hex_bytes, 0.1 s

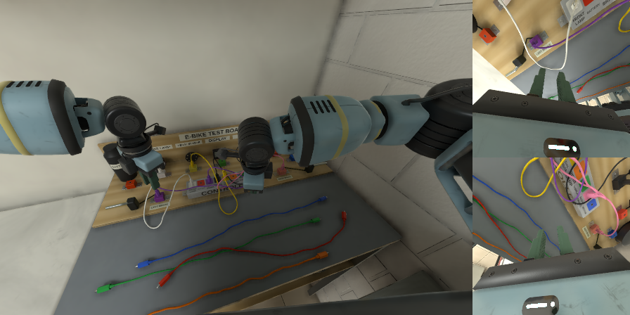R 54 377 316, 8 96 26, 11 -26 96, 24. L -250 355 309, -7 100 0, 85 6 -52, 24. Base. Head -4 40. Camera 523, 0 64 77, 100 0 0

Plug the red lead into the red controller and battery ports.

6E87E18567F675D74EC797B68AD8407FD73F833C79800800800800800
